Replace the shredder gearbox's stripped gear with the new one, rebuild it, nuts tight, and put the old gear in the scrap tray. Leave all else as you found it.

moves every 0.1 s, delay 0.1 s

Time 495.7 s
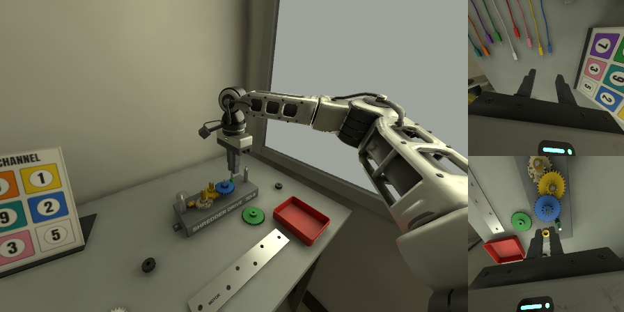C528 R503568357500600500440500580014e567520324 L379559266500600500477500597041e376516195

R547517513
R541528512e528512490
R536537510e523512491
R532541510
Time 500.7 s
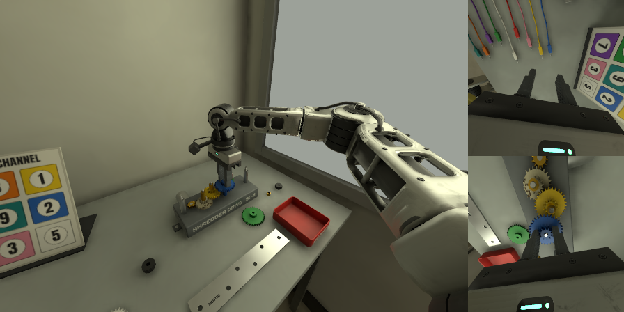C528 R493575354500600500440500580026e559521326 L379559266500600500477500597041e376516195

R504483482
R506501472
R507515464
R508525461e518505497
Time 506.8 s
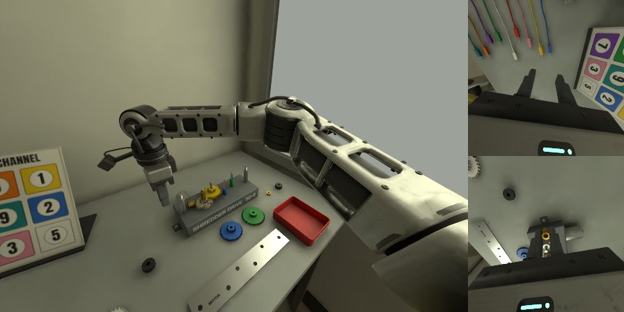C528 R451580328501600500440500580014e522522322 L379559266500600500477500597041e376516195

R483544487
R491542493
R497533498
R499521499
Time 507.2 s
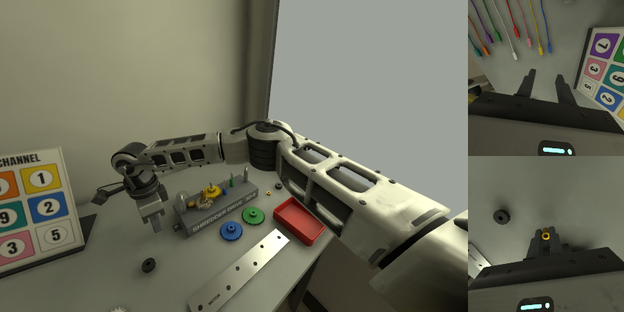C528 R446598325500600500440500580014e517532321 L379559266500600500477500597041e376516195

R500511500
hold
R500501501
hold
hold
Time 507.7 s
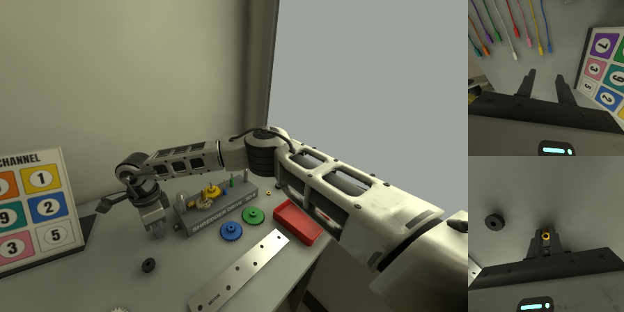C528 R446601325500600500440500580014e517533321 L379559266500600500477500597041e376516195

R500500500500500500528
hold
hold
hold
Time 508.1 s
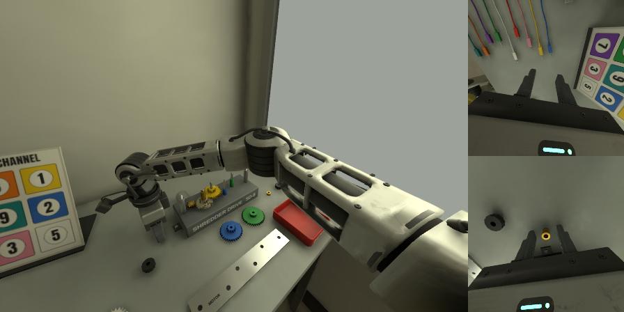C528 R446601325500600500440500580042e517533321 L379559266500600500477500597041e376516195

R500499500
R500492500
R501483500
R504470502
R508460506
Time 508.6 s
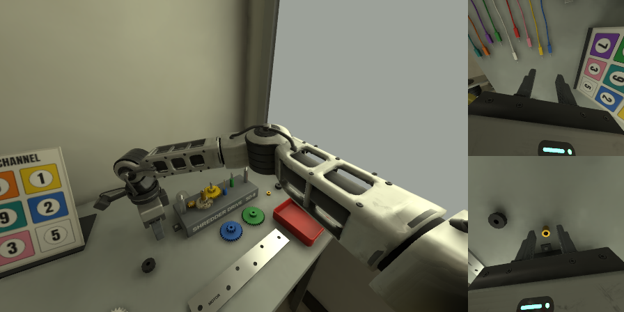C528 R446595325500600500440500580042e518529322 L379559266500600500477500597041e376516195

R513456511
R520458515
R525463519
R529469522
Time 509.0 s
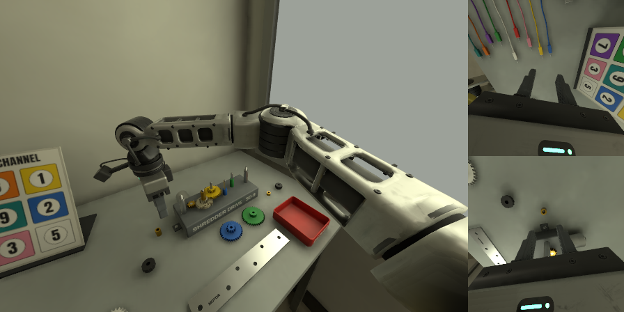C528 R452579329500600500440500580042e524522323 L379559266500600500477500597041e376516195

R534480526e530490506
R538491529e533494506
R540497531
R538499530
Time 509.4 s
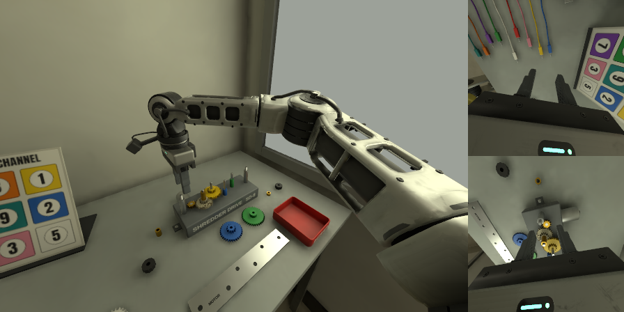C528 R466570340500600500440500580042e537518325 L379559266500600500477500597041e376516195

R532505525
R524513518
R513525510
R505533504
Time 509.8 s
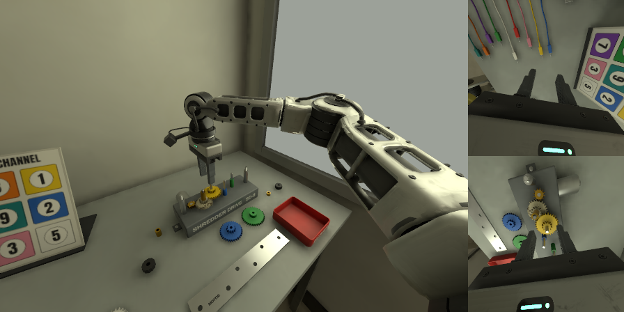C528 R481573351500600500440500580042e549522327 L379559266500600500477500597041e376516195

R501529500
R500518500
R500508500
R500504500
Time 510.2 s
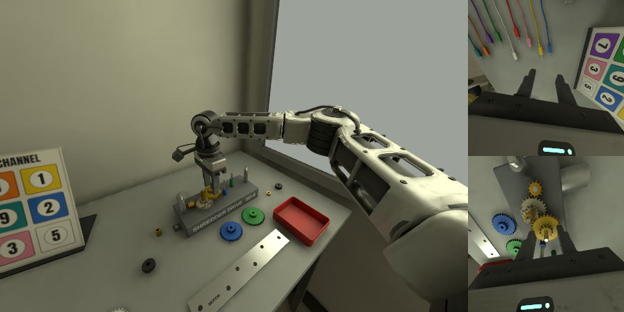C528 R482584352500600500440500580042e550526327 L379559266500600500477500597041e376516195

hold
hold
R499500500
hold
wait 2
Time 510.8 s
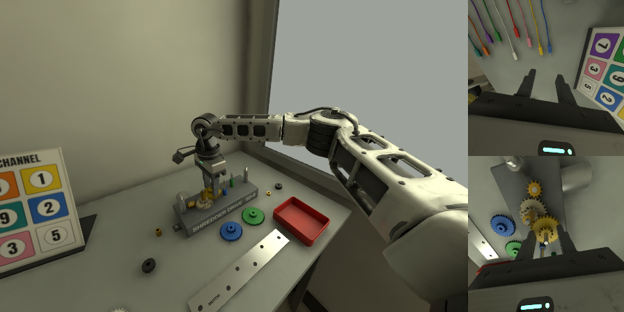C528 R482585352500600500440500580042e550526327 L379559266500600500477500597041e376516195

R500500500500500500460
R500500500500500500460
R500500500500500500473
hold
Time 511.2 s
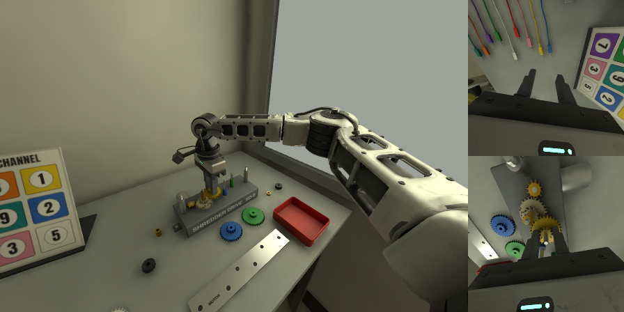C528 R482585352500600500440500580026e550526327 L379559266500600500477500597041e376516195

R500495500
R500486500
R500473500
R500460499
R500462490
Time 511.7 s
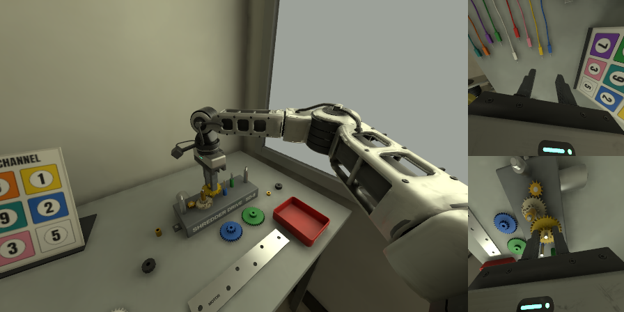C528 R482576352500600500440500580026e549521327 L379559266500600500477500597041e376516195

R501479475e506486497
R501497463e509493498
R501509453e510498499
R501520451
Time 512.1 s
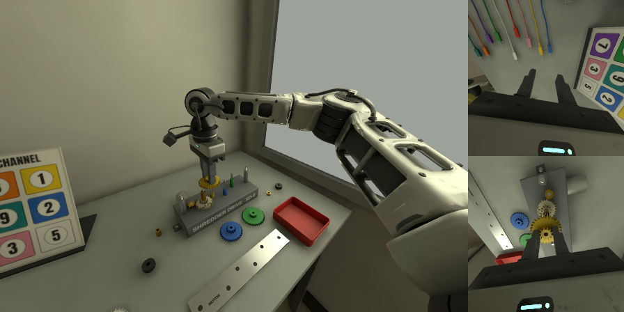C528 R482569339500600501440500580026e553518326 L379559266500600500477500597041e376516195

R501530454
R500536458
R500537462
R500537472
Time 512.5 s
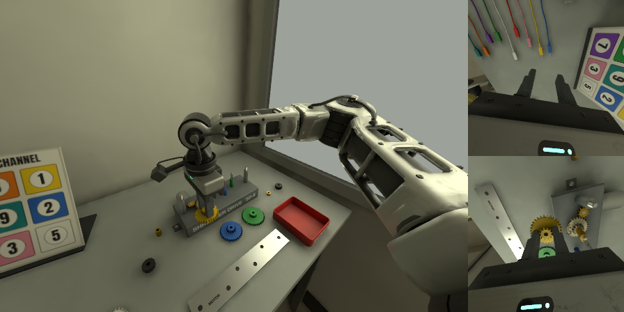C528 R482582320500600500440500580026e553523327 L379559266500600500477500597041e376516195

R501538486
R500533496
R500522500
R500511501
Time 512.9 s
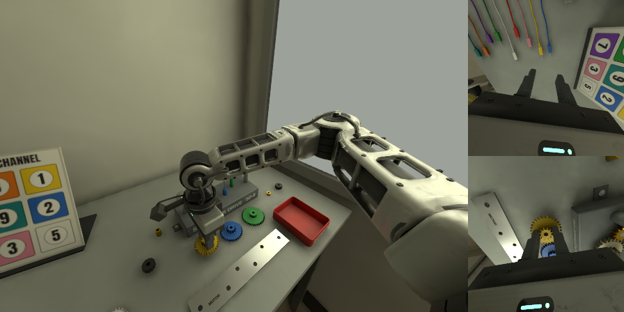C528 R482597314500600500440500580026e551529328 L379559266500600500477500597041e376516195

R500505500
hold
hold
R500500500500500500516
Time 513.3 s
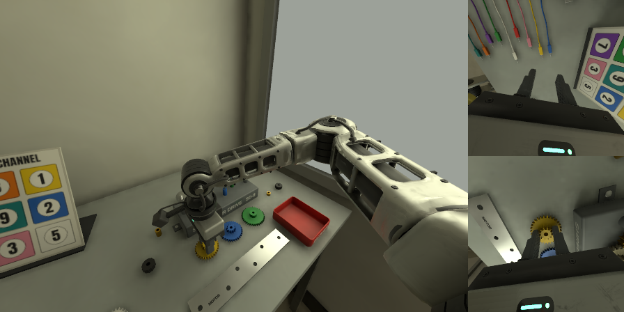C528 R482599314500600500440500580026e551530328 L379559266500600500477500597041e376516195

hold
hold
hold
R500496501e499493499
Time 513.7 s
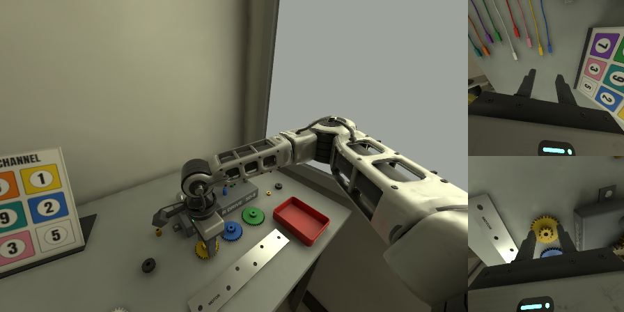C528 R482599314500600500440500580042e551530328 L379559266500600500477500597041e376516195

R500488501e501490499
R499478503
R499469507
R497465516
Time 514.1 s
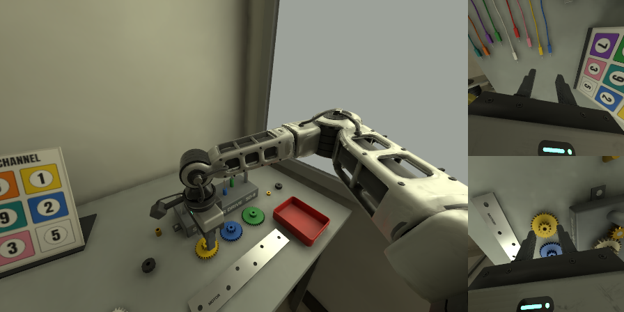C528 R482590316500600500440500580042e552525327 L379559266500600500477500597041e376516195

R495463527
R493465535
R492467538
R492474538
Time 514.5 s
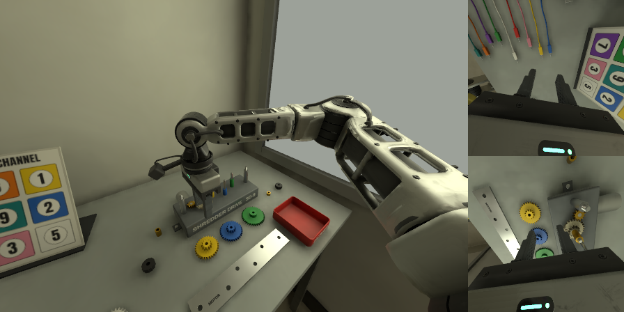C528 R479575330500600500440500580042e551519326 L379559266500600500477500597041e376516195

R493485537
R494500529
R497518516
R499526506
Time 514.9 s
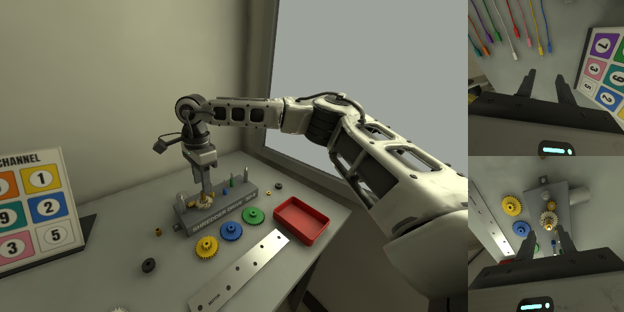C528 R477574342500600500440501580042e547521327 L379559266500600500477500597041e376516195

R500522502
R500513500
R500506500
R500503500
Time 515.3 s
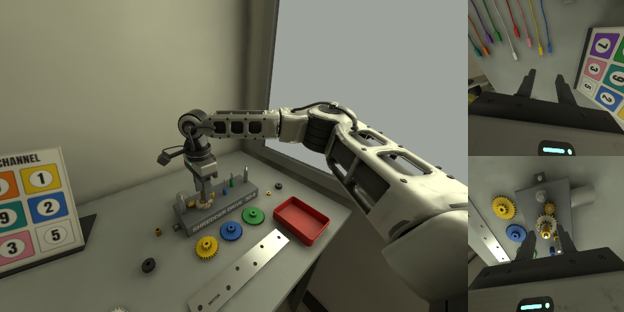C528 R477581342500600500440500580042e547524327 L379559266500600500477500597041e376516195

hold
hold
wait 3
R500500500500500500460
R500500500500500500460
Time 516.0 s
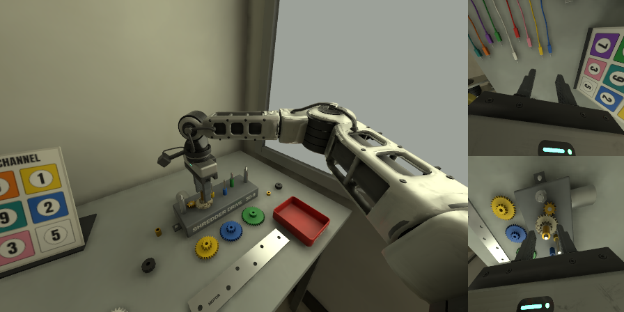C528 R477581342500600500440500580034e547524327 L379559266500600500477500597041e376516195

R500500500500500500467
hold
R500495500
R500487500e501490498
